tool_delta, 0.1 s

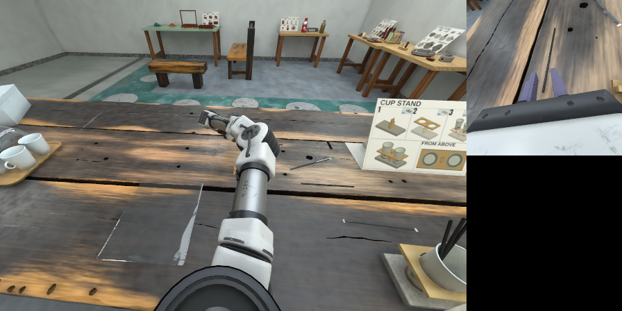R 65 514 680, 79 58 21, 26 0 -97, 27. Base. Camera 563, 0 68 73, 100 0 0

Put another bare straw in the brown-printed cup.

R492502524501500499500
